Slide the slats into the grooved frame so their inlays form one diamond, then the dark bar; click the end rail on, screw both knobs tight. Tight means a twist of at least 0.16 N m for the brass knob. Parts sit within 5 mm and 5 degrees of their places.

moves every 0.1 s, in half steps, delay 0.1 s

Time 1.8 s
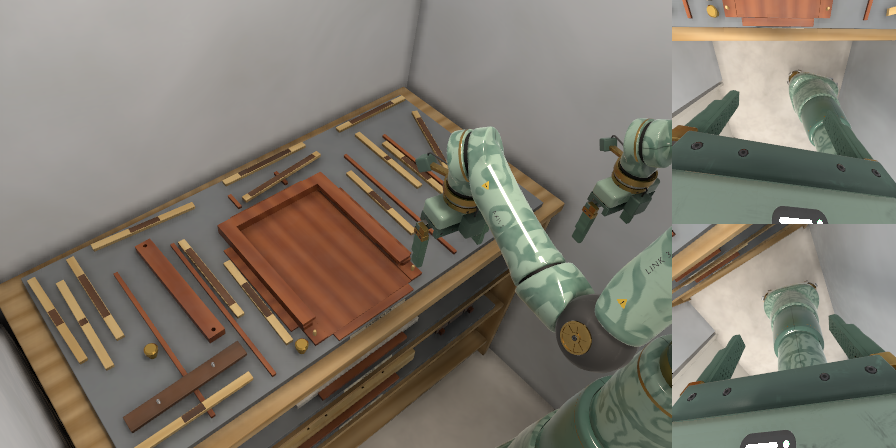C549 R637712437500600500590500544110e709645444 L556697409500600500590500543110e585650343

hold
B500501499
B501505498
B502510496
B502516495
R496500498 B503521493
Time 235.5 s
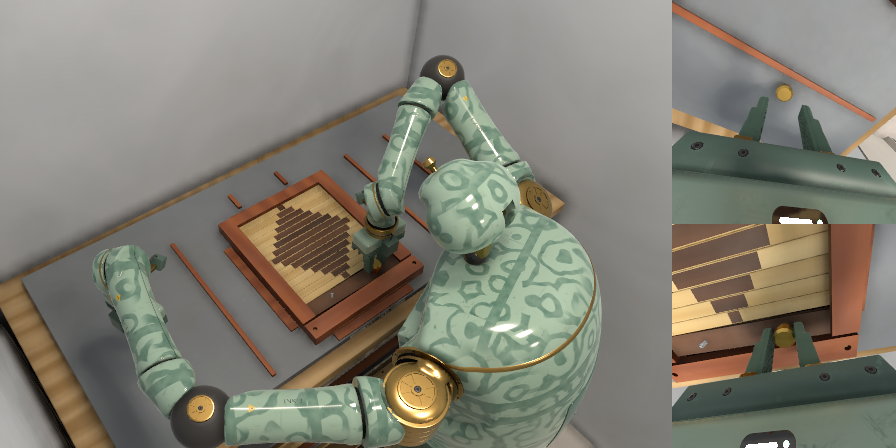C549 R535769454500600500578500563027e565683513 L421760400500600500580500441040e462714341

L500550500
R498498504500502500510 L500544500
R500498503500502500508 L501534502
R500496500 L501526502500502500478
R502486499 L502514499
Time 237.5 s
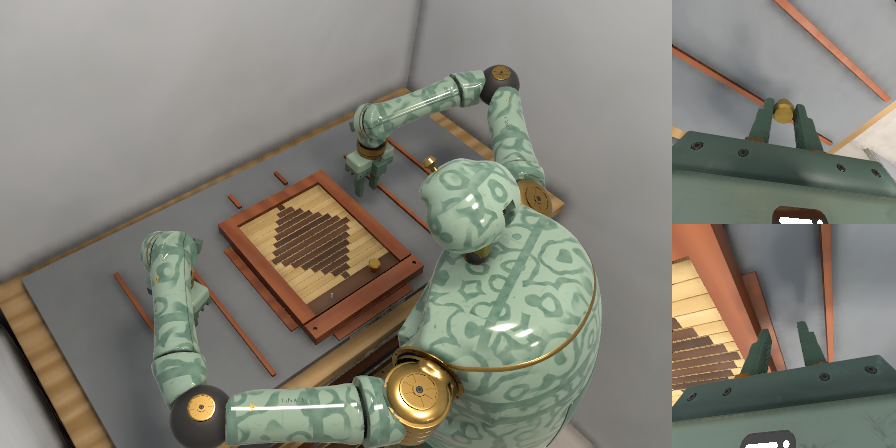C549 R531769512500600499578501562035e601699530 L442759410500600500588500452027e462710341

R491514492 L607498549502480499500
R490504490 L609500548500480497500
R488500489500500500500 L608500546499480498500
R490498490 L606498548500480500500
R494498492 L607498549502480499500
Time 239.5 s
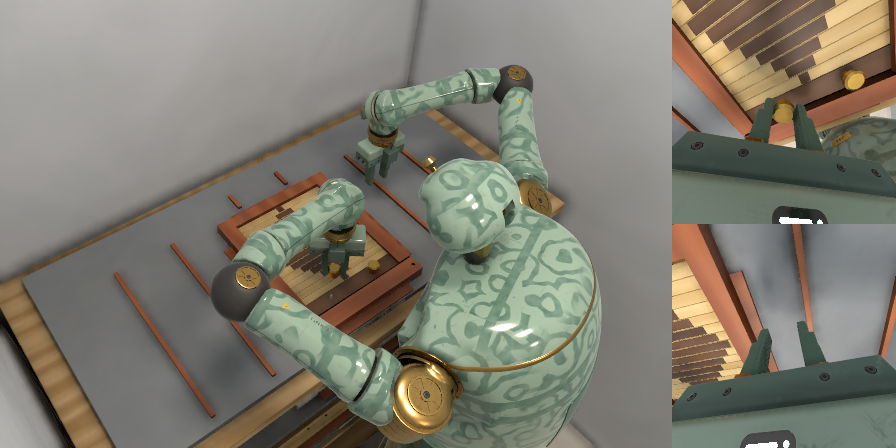C549 R537760514500600500578500562035e608698529 L512759442500600500600500497027e473692383

L496520467
L495526465499500498500
L497528477
L500524490
L503520497
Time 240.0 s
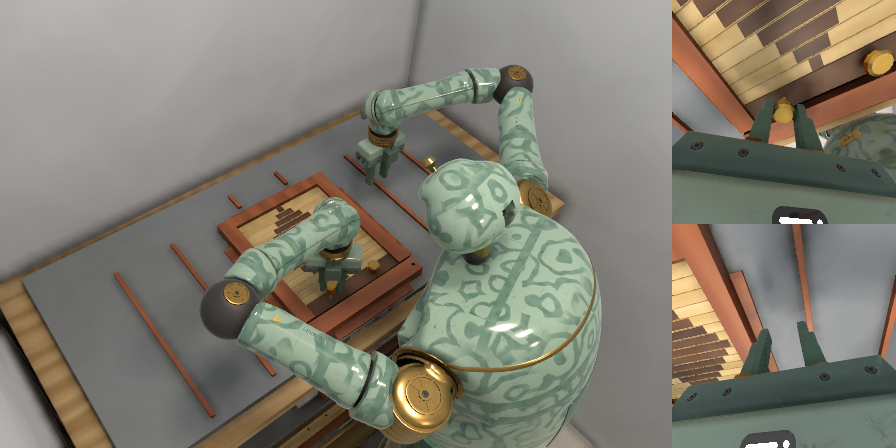C549 R537760514500600500578500562035e609698529 L511765435501600500600499497027e469696377

L502516499
L500514500
L500512500
hold
hold
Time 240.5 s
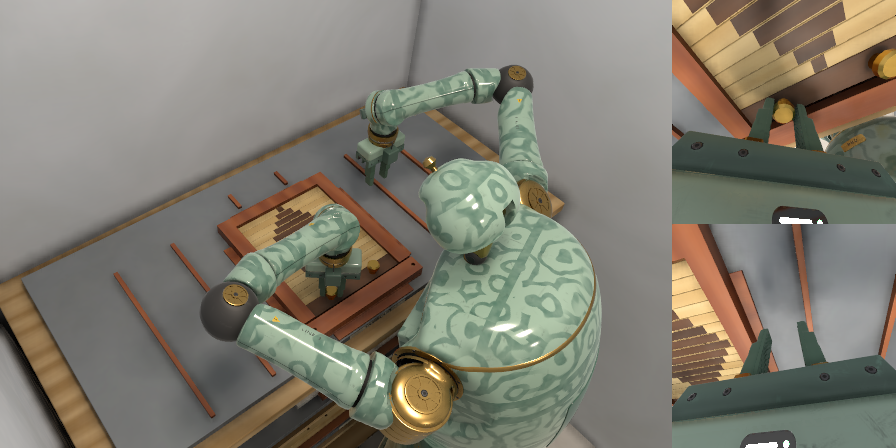C549 R537760514500600500578500562035e609698529 L511769435501600500600499497027e469699378

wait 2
L500502500500508500500
L500502500500546500500
L500502500500586500500
L500502500502608499500
L500502500502612499500
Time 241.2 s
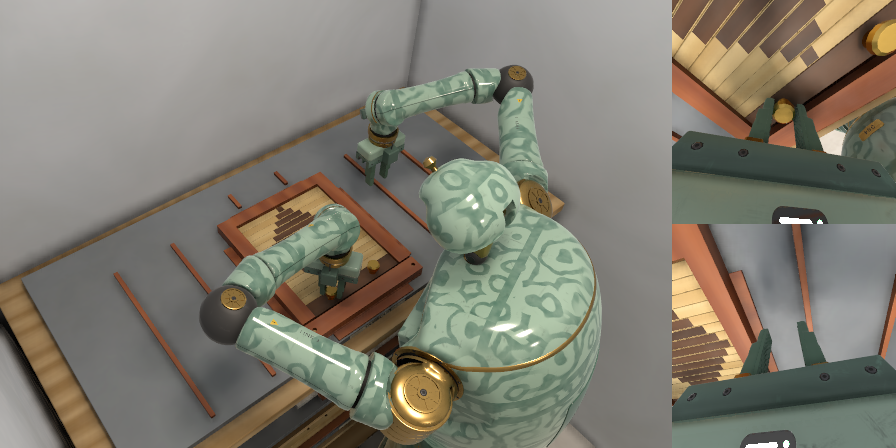C549 R538760514500600500578500562035e609698529 L511769435501600500594499466027e468702378

L498502501501612502500e493554501
L498502501501612502500
L498500501503614500500
L498500501503614500500
L498500501501612502500e501550502
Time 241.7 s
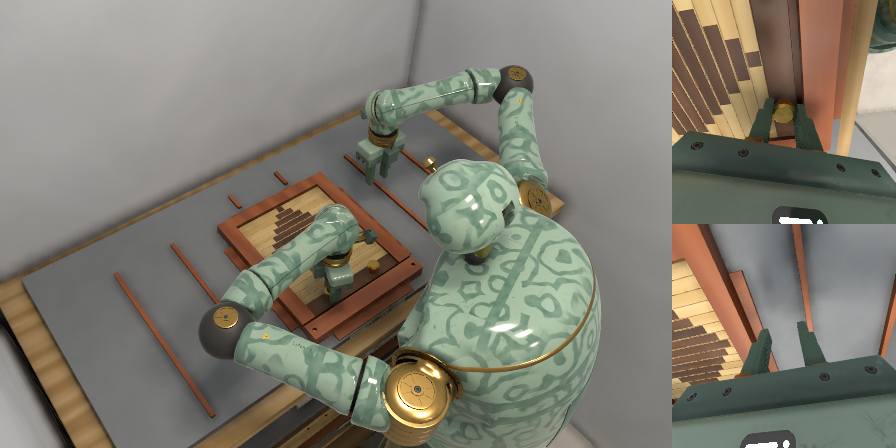C549 R537760514500600500578500562035e609698529 L511769435501600500520500402027e467715378

L498500501501612502500
L500500503503612500500
L500500503503614500500
L500500503502614499500e508552504
L500500503502614499500
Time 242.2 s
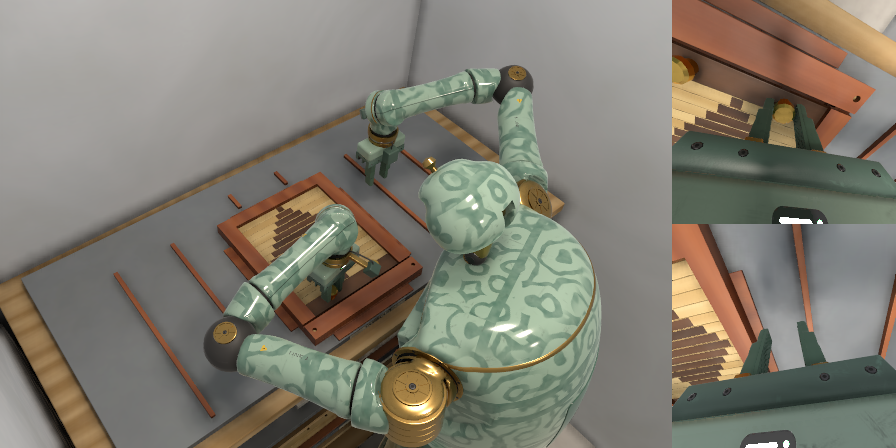C549 R537760514500600500578500562035e609698529 L511769434501600500427501432027e467726379

L500500503503612500500
L500500503503612500500
L500500503503612500500e506518501
L501500502502614499500e502506499
L501500502503614500500e500504497
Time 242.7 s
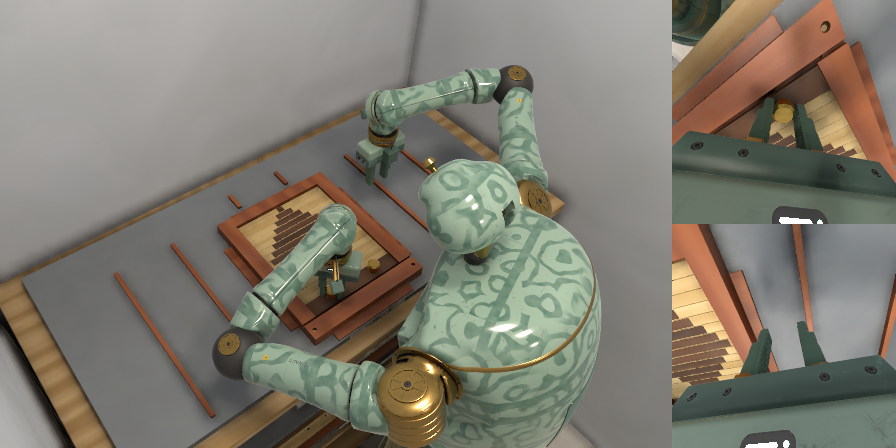C549 R537760514500600500578500562035e609698529 L511769435501600499401501517027e470735380

L501500502502606499500
L501500502502568499500e503510500
hold
hold
hold
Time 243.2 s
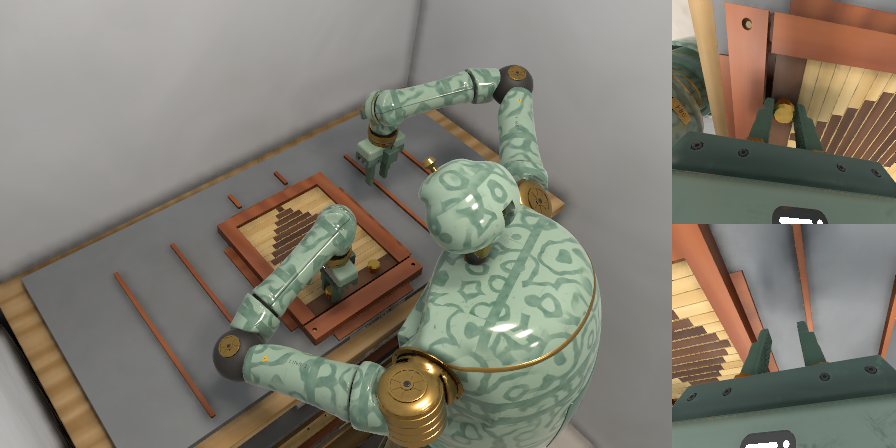C549 R537760514500600500578500562035e608698529 L511769435501600500445500583027e470736380

L501500502500494500510
L502500499500482500508
L502500499500446500500
L499498498500410500500
L500498500500390500500e489462493
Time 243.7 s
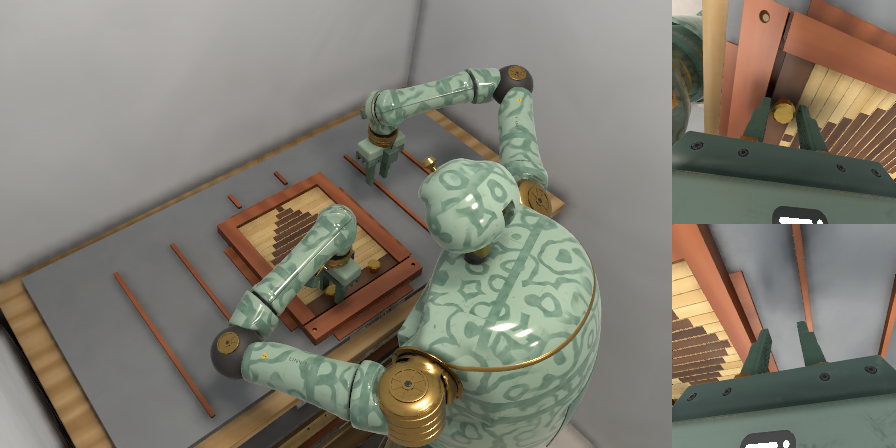C549 R537760514500600500578500562035e609698529 L511769435501600500430501572035e469734379

L500498500500386500500
L502500499500388500500
L500498500500388500500
L502498499500386500500e495460494
L499498498500386500500
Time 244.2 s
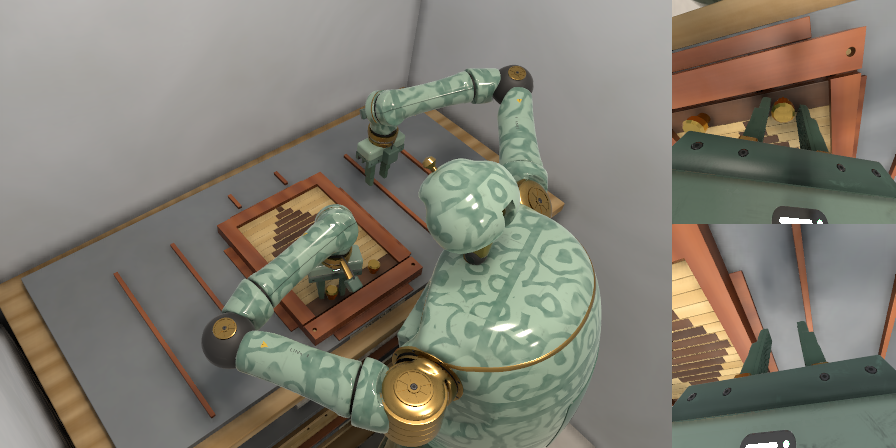C549 R537760514500600500578500562035e609698529 L511769435501600500405501468035e467722378

L499500498500388500500
L500500500500388500500
L502498499500386500500
L502498499499386498500
L502498499500386497500
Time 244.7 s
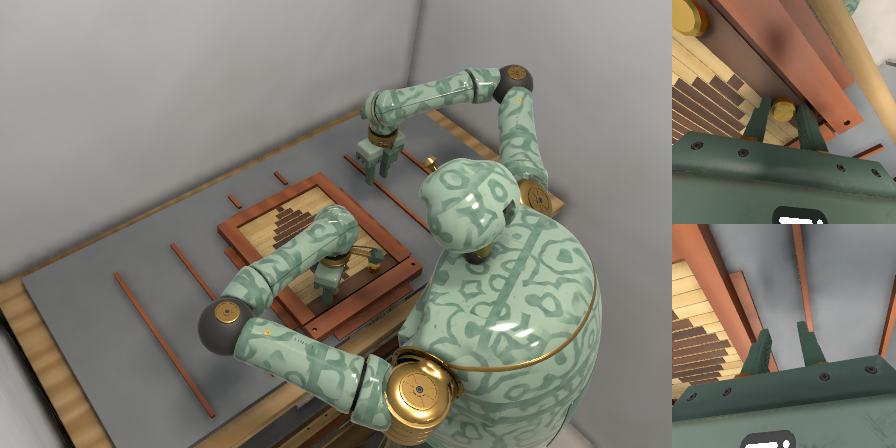C549 R537760514500600500578500562035e608698529 L511769435501600500481500402035e467710378

L500498500500388500500
L500498500500388500500e507458499
L502498499500386500500
L500500497499386498500
L500498500499388498500
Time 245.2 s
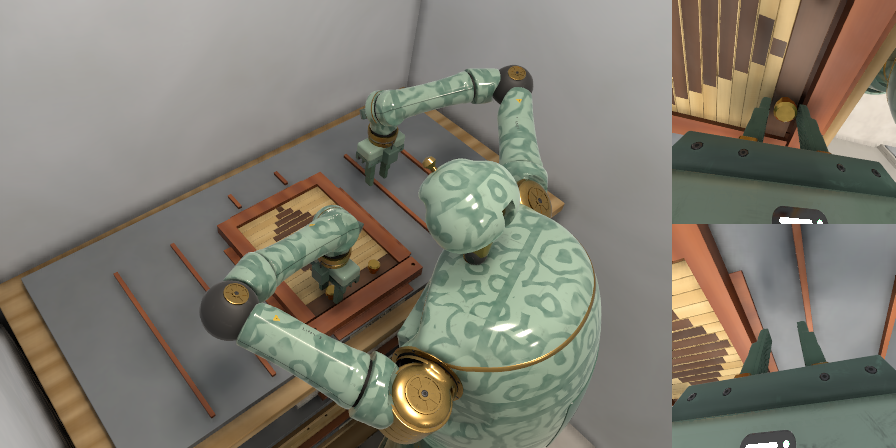C549 R537760514500600500578500562035e609698529 L511769435501600501568500426035e469698378

L500498500500388500500
L500498500500388500500
L502498499500388500500
L502498499500386500500
L500500497500386500500
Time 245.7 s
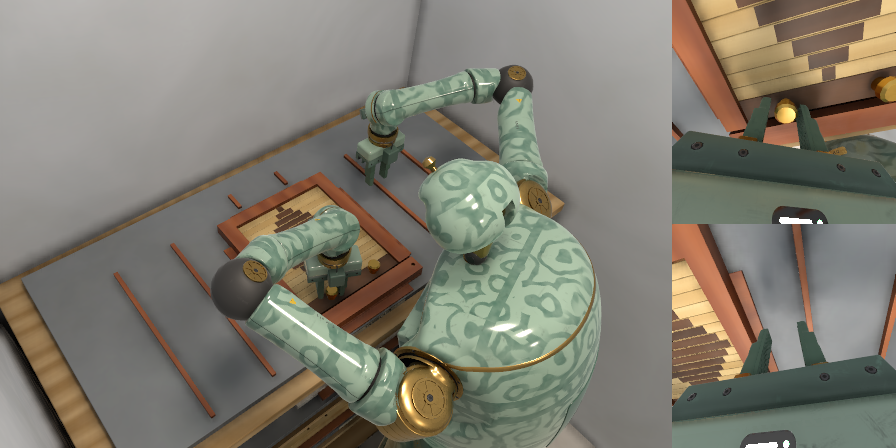C549 R537760514500600500578500562035e609698529 L511769435501600500595499531035e474685379

L500500500499388498500
L500498500499388498500
L500498500500388500500
L502498499500386500500
L500498497500396500484
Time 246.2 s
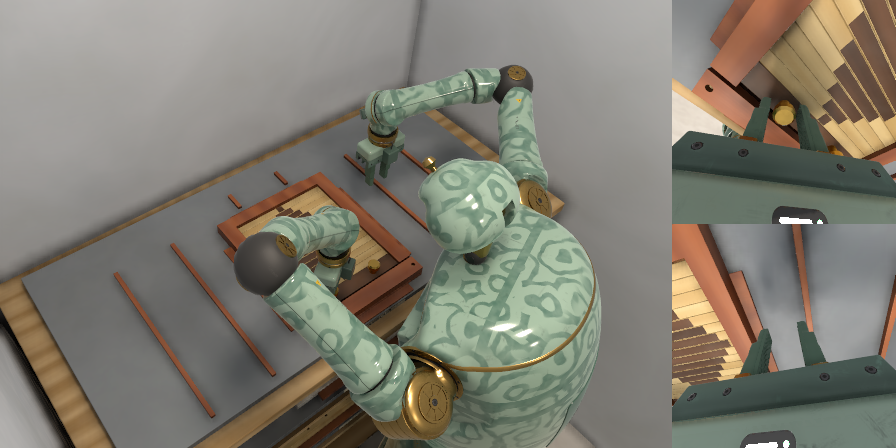C549 R537760514500600500578500562035e608698529 L511769435501600500521500598035e484673382

L499498498500440500500
L502500499500492500500
L500500500500550500500
L502500499500592500500
L502500499502612499500
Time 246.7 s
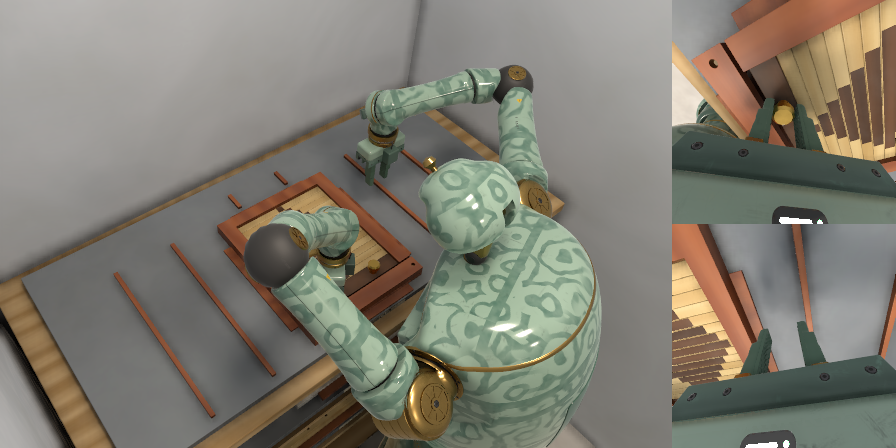C549 R537760514500600500578500562035e608698529 L511769435501600500508500600027e487669383

L502500499502614499500
L500500500501614502500
L500500500501614502500
L499500498500614500500
L499500498500612500500
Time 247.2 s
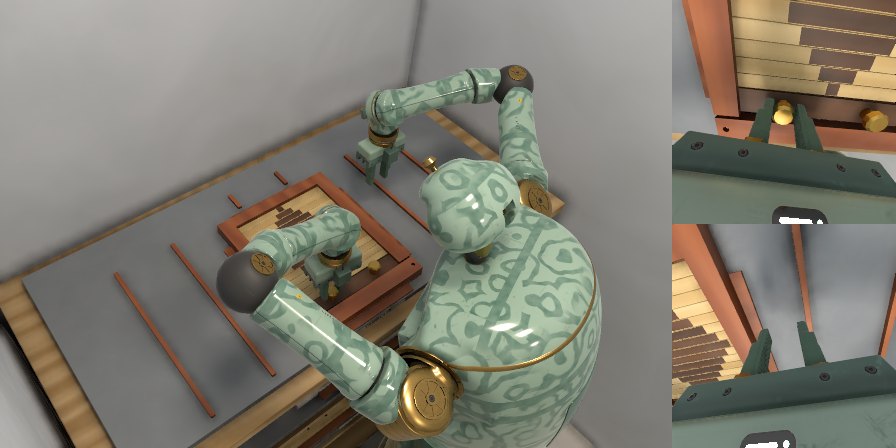C549 R538760514500600500578500562035e609698529 L511769435501600500585499552027e477682380

L499500496500612500500
L499500496500614500500
L497500497500614500500
L496500495500614500500
L495500497501612502500
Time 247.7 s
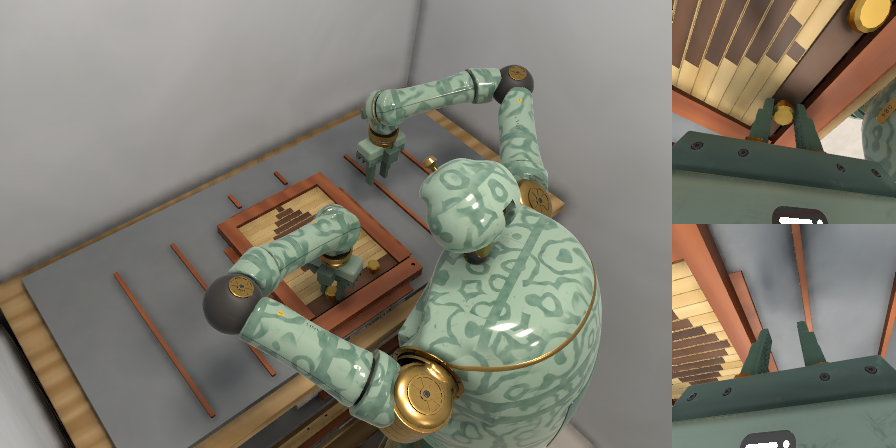C549 R538760514500600500578500562035e609698529 L512769435502600500583499444027e470695378

L495500497501612502500
L493500498501614502500
L493500498501614502500
L494500499501614502500
L493500501503614503500
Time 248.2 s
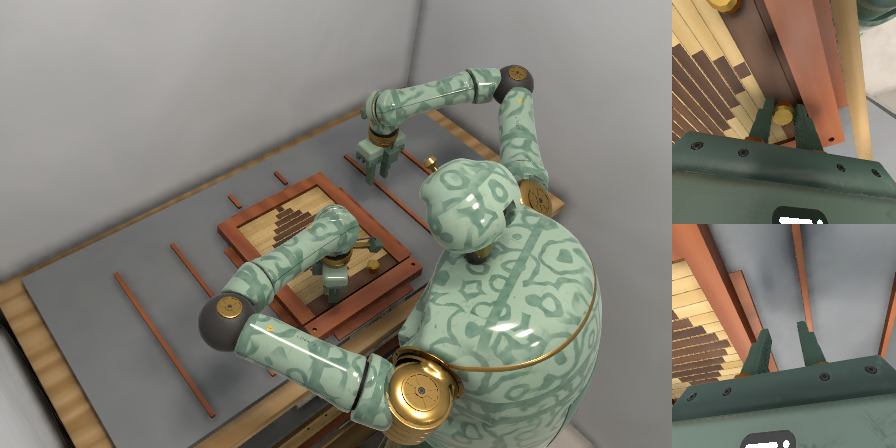C549 R538760514500600500578500562035e609698529 L512769435502600500503500400027e467707378

L493500501503612503500e496550498
L494500502503612500500
L497500503503614500500
L497500503503614500500
L500500503503614500500
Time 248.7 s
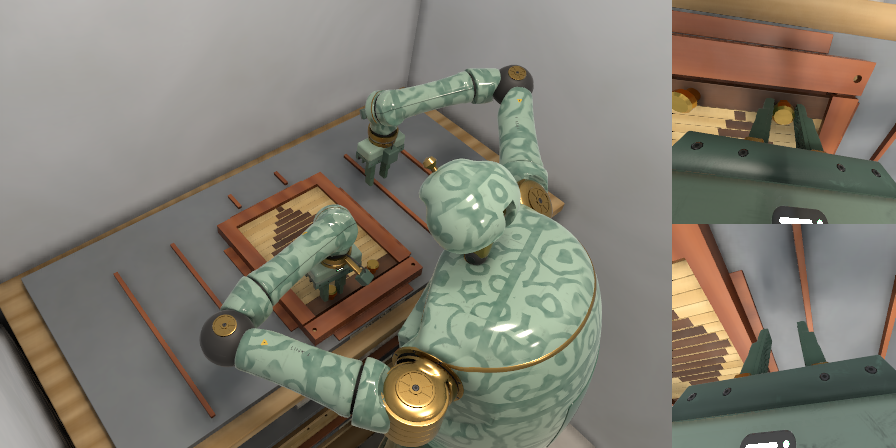C549 R537760514500600500578500562035e608698529 L511769434502600500410502456027e467719378

L500498503501612502500e507550505
L500498503503612503500
L501498502503614503500
L503498503501614502500
L503498503501606502500
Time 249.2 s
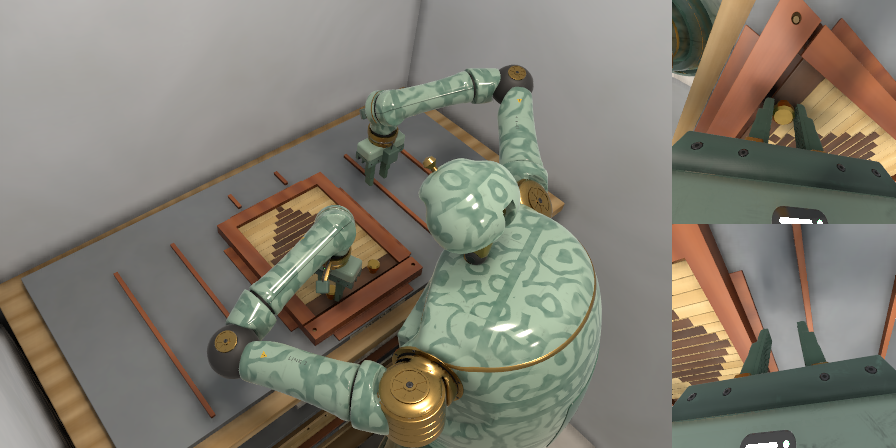C549 R537760514500600500578500562035e608698529 L511769434501600500416501555027e468731378

L503498503502568499500
L504498502502526499500
hold
hold
L504498502
L504498502500496500510
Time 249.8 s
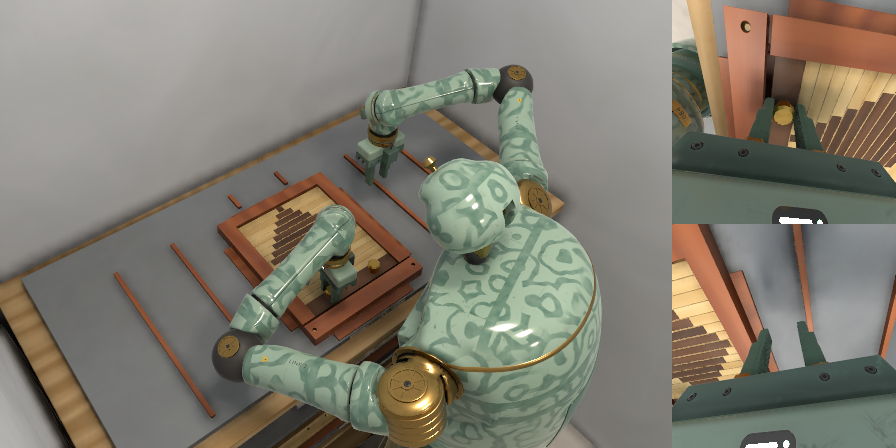C549 R537760514500600500578500562035e609698529 L510769434501600500445501584027e470736379

L503498500500490500508
L503498500500464500500e496496498
L500498497500424500500
L500500497500398500500
L500498500500388500500
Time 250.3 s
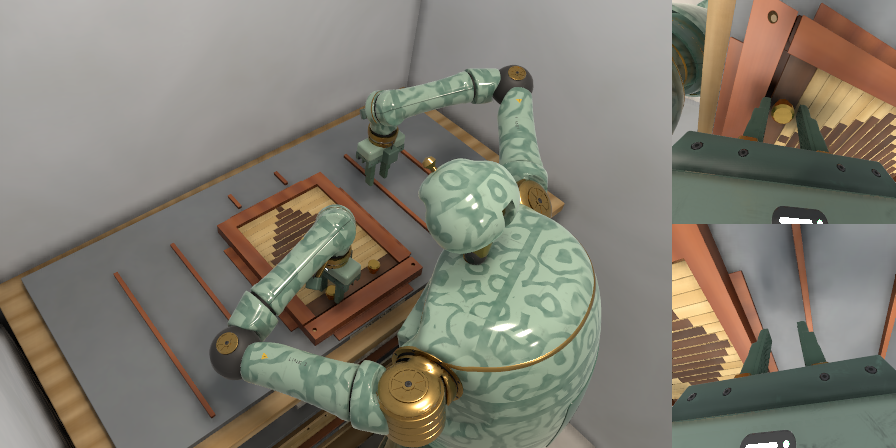C549 R538760514500600500578500562035e609698529 L511769434501600500424501565035e469733379

L501498502500386500500e491458495
L500498500500386500500
L502498499500388500500
L500498497500388500500
L500498500500386500500e496460493
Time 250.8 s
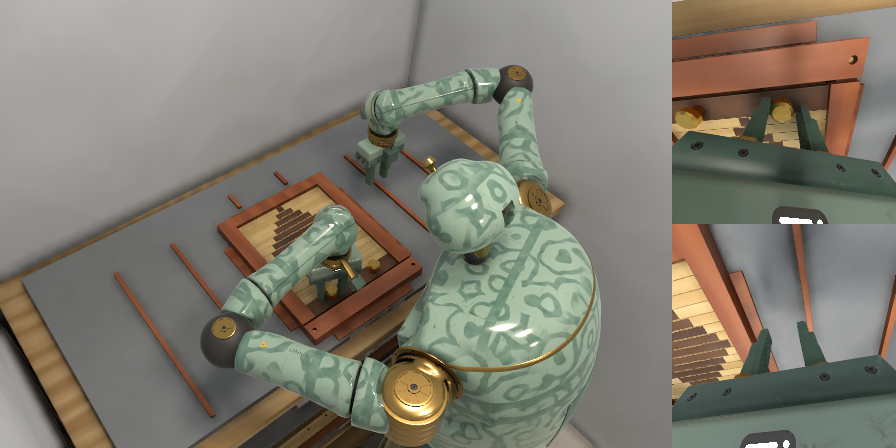C549 R537760514500600500578500562035e609698529 L511769434501600500405501468035e467721378

L500500500500386500500
L502500499500388500500
L502498499500388500500
L500498500499388498500
L500498500499388498500
